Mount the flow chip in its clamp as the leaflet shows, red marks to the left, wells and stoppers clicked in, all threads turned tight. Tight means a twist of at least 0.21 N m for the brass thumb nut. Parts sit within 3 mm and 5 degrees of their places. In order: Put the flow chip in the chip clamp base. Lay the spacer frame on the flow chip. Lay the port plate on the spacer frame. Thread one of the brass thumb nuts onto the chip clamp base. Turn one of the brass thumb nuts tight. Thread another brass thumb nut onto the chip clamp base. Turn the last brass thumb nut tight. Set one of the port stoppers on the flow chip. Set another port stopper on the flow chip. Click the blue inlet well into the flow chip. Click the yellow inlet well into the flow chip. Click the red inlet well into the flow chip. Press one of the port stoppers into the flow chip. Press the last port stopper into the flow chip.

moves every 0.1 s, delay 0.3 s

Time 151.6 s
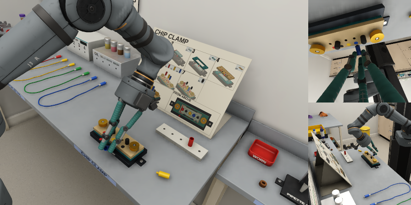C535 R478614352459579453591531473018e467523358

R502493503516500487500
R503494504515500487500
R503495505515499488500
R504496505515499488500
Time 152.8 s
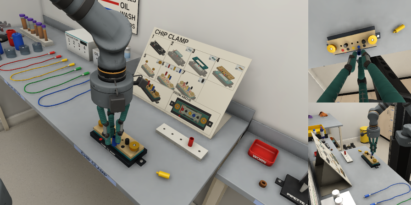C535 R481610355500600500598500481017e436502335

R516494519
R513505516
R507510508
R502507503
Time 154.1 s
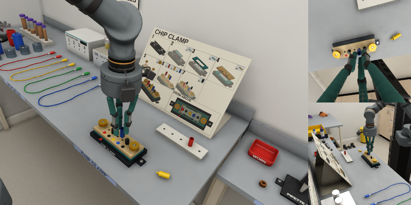C535 R487607362500600500598500481017e440504339

R500504500
R500505500
R500504500
hold
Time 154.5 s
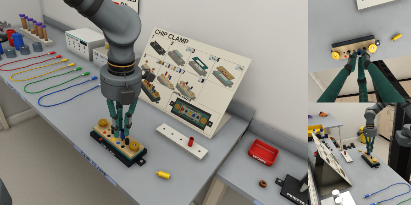C535 R487609362501600501598499481017e440504339

hold
hold
R501502500500500500492
R501503500
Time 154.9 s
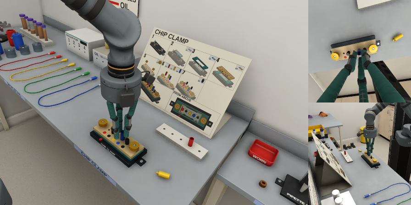C535 R487610362501600501598499481017e440504339

R500506500
R500508500
R500511500
R500513500
R501513501
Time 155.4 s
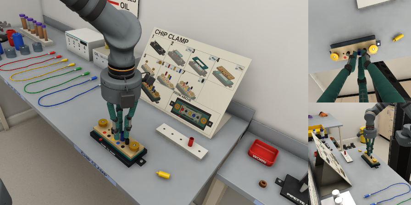C535 R487610362501600501598499481016e441505339

hold
hold
hold
R501507500
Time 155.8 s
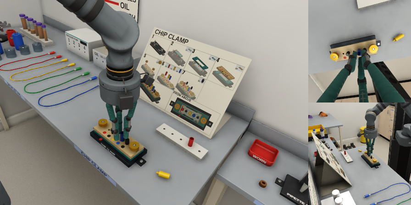C535 R486611362502600502598499481017e441505339

R501502500
R501500500
R501498500
hold
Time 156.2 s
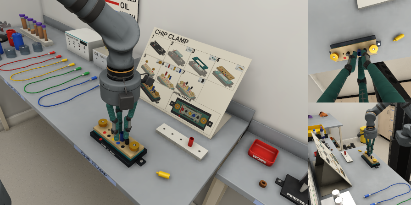C535 R487611362501600501598499481016e441505339

hold
R501499500
R501499500500500500510
R501500500500500500508
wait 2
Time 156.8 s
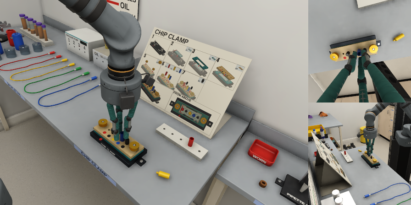C535 R487611362501600501598500481016e441505339

R499500500
R499497500
R499493500500500500506
R500490500
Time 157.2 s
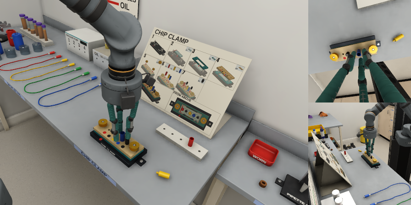C535 R487611362501600501598499481025e441505339

R500490500500500500515
R500491500
R500493500
R500496500
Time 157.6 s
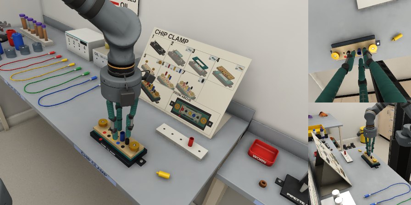C535 R487607362501600501598499481035e440503338

R500498500
hold
hold
hold
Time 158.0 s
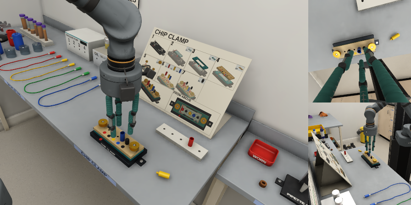C535 R487605362501600501598499481040e439503338

hold
R508493494505501494500
R518487487509503488500
R530487478512503486500
R541494473511503488500e500499477
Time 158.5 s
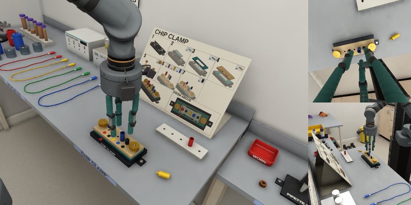C535 R488604361504600503598497481040e437502336

R549501470508503491500e516507482
R549506471504503496500
R546512473497503504500
R543519476492503510500
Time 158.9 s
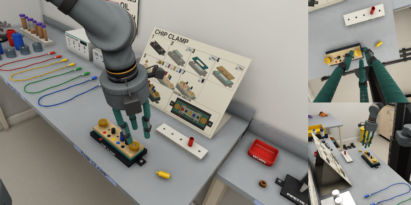C535 R507601348523596518595482474040e437501327

R534524483489503513500
R523526488489503513500
R511523495492502509500
R503518498495501505500
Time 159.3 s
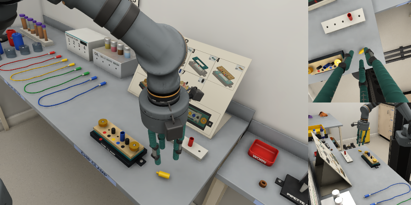C535 R523610338507600506596495471040e460509328

R499509500
hold
hold
hold
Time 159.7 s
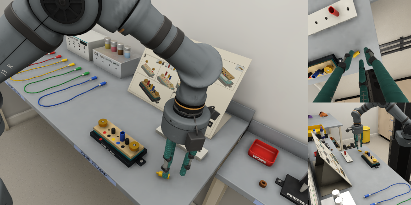C535 R524616337500600500595500470040e471516331

hold
R501504500500501500496
R501508500
R501514500
R500517500
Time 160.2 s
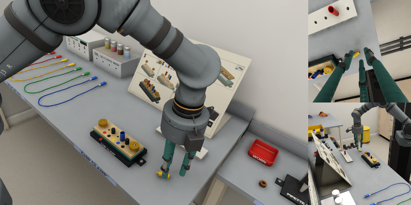C535 R524616337500600500595500470040e471516331

R500514500
R500508501
R500503500
hold
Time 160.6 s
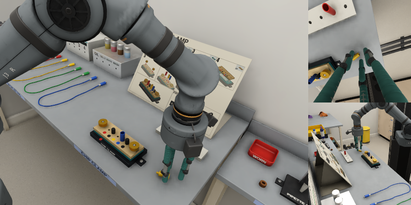C535 R524623337500600500595500469036e473519331

hold
R500500500500500500477
hold
hold
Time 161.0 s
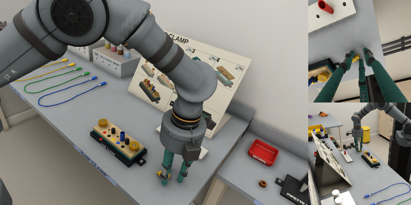C535 R524624337500600500595500469036e473519331

hold
hold
hold
hold
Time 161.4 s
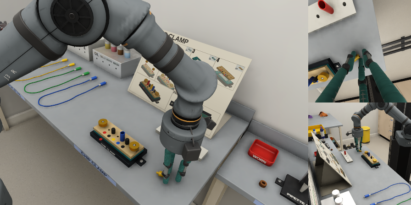C535 R524624337500600500595500469019e473519331

hold
R500500500500500500506
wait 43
R499490500503485496500
R496481501505468491500
R489477501506458487500
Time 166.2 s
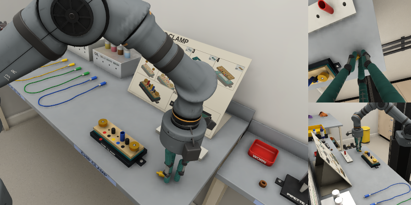C535 R524624337500600500595500469018e473519331

R485479502505453485500
R483482503502451483500
R481485504499452483500
R478487505493451487500
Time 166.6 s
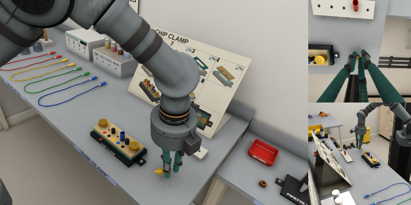C535 R520614338517598513592479533018e459510326

R477489506488451493500
R478491508483451499500
R479493508481452503500e497501514
R478494507481451507500
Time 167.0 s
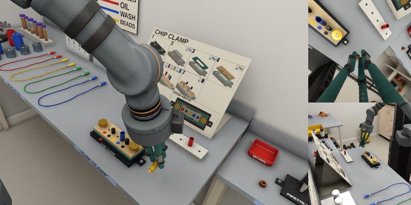C535 R511608340522596516543475587018e445505324

R477494507482451509500
R478495508484450510500
R478497508487450513500
R477498507489451515500
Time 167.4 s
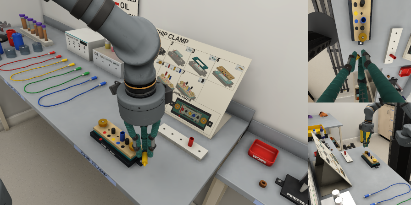C535 R502606344507600502482499598018e445505330

R478498507491451517500
R477500508493451520500
R477501508495452522500
R477502508498453524500
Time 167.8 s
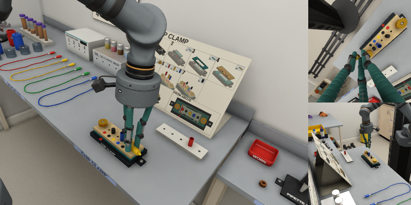C535 R491605348489598482415500552018e449506339

R477503508500454526500
R477504508502455528500
R478507508503456529500
R482512507504461529500
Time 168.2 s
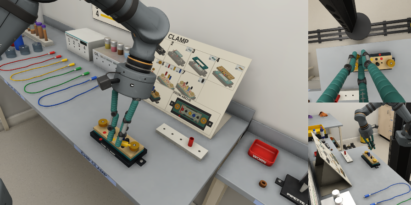C535 R481606352472590466407466487018e456510348

R486516505505467526500
R492517502504480516500
R498515501
R501509503501500501500
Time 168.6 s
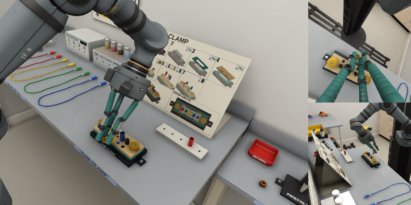C535 R475610355461580454442440445018e464517358

R504503505
hold
R501500501
hold
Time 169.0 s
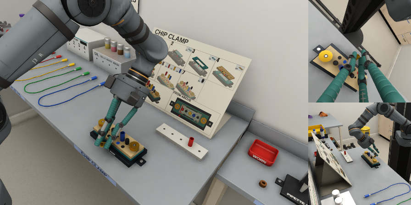C535 R475614356459578453449438441018e467521361

hold
R501498501506500495500
R502495502512500490500
R501492502515500487500e463472474
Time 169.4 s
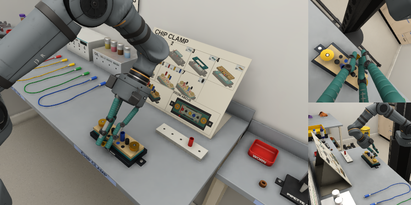C535 R475614356460579454448439440018e467521361

R502493503515500487500
R503494504515500487500
R504495505515499488500
R504497505515499488500
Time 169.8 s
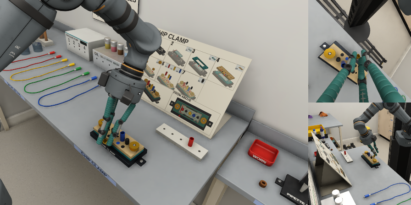C535 R476612357477593473439464429018e454511351

R504498505514500488500
R504499504512500490500
R503499504509500492500
R500500500505500496500
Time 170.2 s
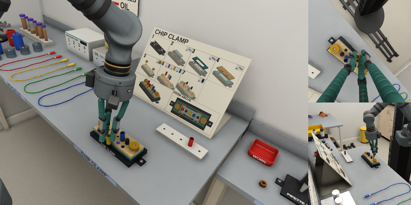C535 R477610359492599491435488425018e441503341

R497499496502501498500
R497492496500506500500
R499484498500513500500
R501482502500526501500
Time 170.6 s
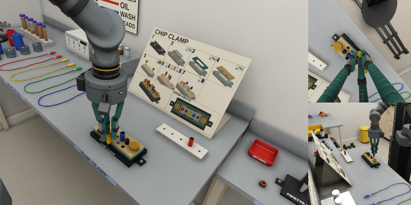C535 R477610359500600500434501425017e435500337

R503483506499538501500
R505486510499544501500
R507490513500545500500
R509495515500545500500
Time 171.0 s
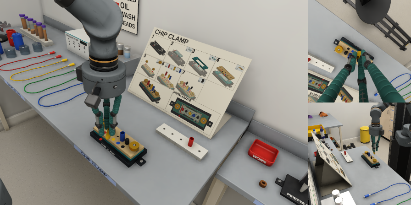C535 R478602360500600500408500461017e432498335

R509500515500543500500
R507507512500537500500
R504513508500529499500
R502515504501516499500
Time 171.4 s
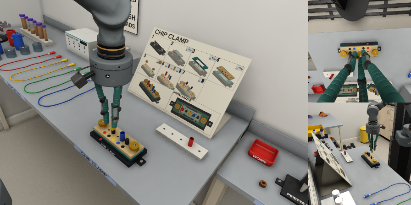C535 R482600366500600499403500525017e435500339

R501514501
R500508500
R499502500500500500500
hold
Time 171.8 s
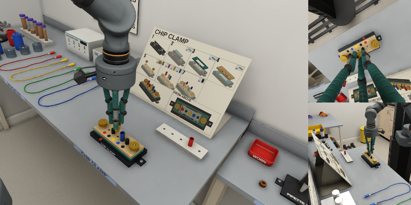C535 R483607367500600500410500544017e438503341

R500500500
hold
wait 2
R499501500497500494500
R498501500494500488500
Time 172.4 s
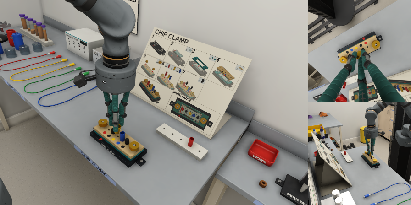C535 R482607367500600500410500544017e438503341

R497501500493500486500
R498501500494500487500
R500500501496500492500
hold
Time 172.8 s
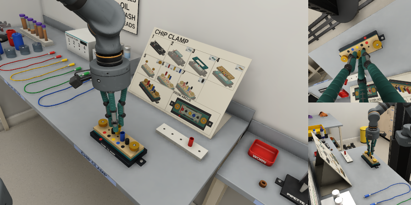C535 R481607368515598492411517543017e432502342

R500500500
hold
hold
hold
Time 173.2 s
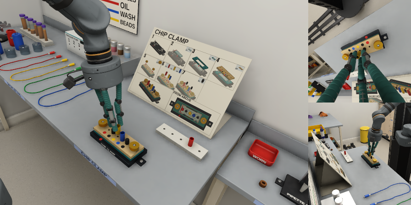C535 R481607368520597490412523543017e428503343

R500501500
R500503499
R500504499
R500504500
R500504500500500499500
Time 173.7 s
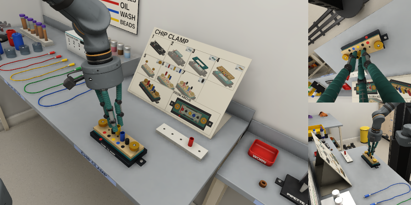C535 R482608368520597490412522543017e429503343

R500504500501500500500
R500502500503500506500
R500500500505500512500
R501500501506500514500
